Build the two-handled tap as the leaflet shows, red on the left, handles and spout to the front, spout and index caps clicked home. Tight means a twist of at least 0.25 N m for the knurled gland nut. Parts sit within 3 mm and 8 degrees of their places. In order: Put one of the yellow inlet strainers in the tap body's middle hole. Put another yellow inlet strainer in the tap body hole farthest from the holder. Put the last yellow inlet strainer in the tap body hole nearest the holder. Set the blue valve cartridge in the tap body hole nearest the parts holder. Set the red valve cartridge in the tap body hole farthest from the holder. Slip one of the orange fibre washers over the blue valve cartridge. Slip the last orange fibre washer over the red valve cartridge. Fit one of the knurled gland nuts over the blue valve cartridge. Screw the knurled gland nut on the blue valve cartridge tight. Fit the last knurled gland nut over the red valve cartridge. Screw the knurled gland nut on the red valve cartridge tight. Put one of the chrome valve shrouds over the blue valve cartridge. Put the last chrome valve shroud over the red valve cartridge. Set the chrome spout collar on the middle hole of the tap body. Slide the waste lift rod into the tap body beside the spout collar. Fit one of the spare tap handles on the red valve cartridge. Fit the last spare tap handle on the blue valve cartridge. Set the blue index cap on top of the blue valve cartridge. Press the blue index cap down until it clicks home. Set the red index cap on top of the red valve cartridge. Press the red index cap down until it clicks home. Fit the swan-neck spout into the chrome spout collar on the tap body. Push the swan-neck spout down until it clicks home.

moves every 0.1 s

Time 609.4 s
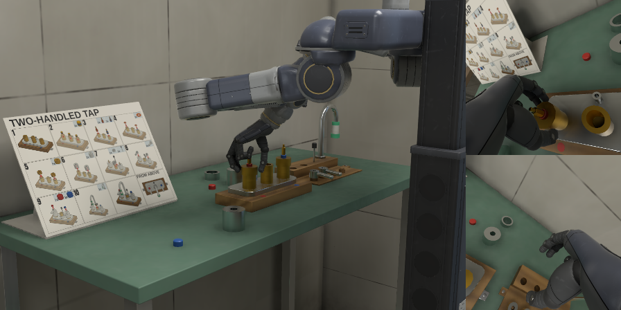C512 R545558727500600500425500566067t515505624i524588626m506588626r490540566l479539560e634520746 L512595671500600501599500489047t515484625i524423625m506422626r490460566l479461559e480542617

hold
hold
Lt500494500i500505500m500506500
hold
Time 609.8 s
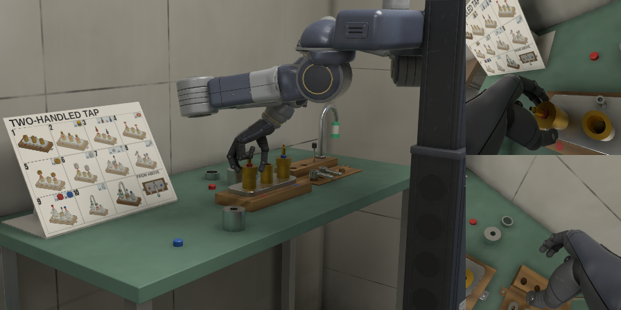C512 R545558727500600500425500566067t515505624i524588626m506588626r490540566l479539560e635520746 L512595670500600500600500494045t515483625i524424625m506423626r490460566l479461559e480542619

Li500505500m500506500
Lt500499500i500501500m500501500
Lt501488498i499506499m500506498r500500499l500500499
Lt502477494i499511498m500511496r500500497l500500497
Lt503470491i499515497m500514495l501500497
Lr500500497
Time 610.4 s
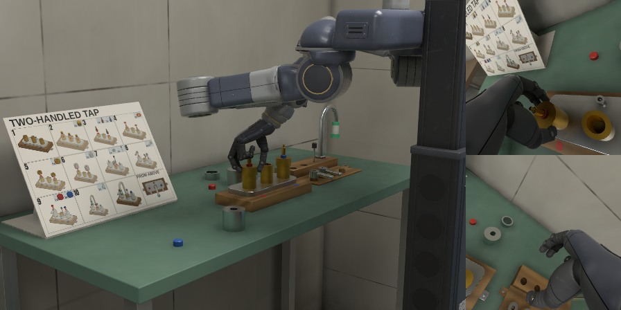C512 R545558727500600500425500566067t515505624i524588626m506588626r490540566l479539560e635520746 L512595670500600500600500494038t515479624i524426625m506427625r490460564l479461557e480542619

L500499500501512500500t502471491i498516496m500515495r500500497l501499497e494478493
L500499500501534500500e487461474
L500500499500549500500r500500497
L500500499500554500500t504471491r500499497l500500498
